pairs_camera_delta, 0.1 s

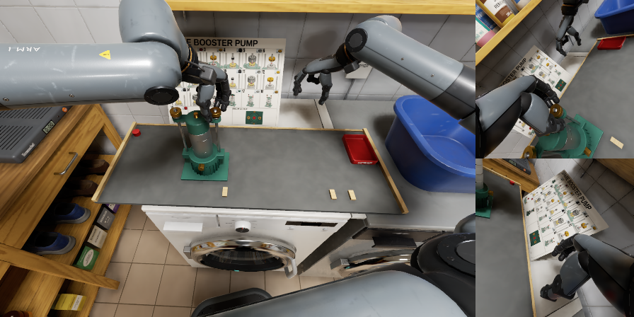R 228 -201 646, 1 62 78, -74 -53 43, 67, tips 16 5 124, 27 88 125, 6 89 125, -13 41 67. L -54 -113 482, 0 64 77, -48 68 -56, 34, tips 17 -22 124, 26 -72 125, 6 -72 125, -13 -40 66. Base. Head -12 52. Camera 546, 0 -62 -78

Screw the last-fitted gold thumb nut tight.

R: position x=+1 y=+0 z=+1 grip=+1 thumb thumb_x=+0 thumb_y=-1 thumb_z=+0 index index_x=+0 index_y=+0 index_z=+0 middle middle_x=+0 middle_y=+0 middle_z=+0 ring ring_x=+0 ring_y=+0 ring_z=+0 | L: position x=+1 y=-2 z=+1 rotation rx=+0.6 ry=-16.6 rz=-20.2 grip=+1 thumb thumb_x=+0 thumb_y=+0 thumb_z=+0 index index_x=+0 index_y=-1 index_z=+0 middle middle_x=+0 middle_y=-1 middle_z=+0 ring ring_x=+0 ring_y=+0 ring_z=+0 | base forward=+0 left=+0 turn_left=+0.0
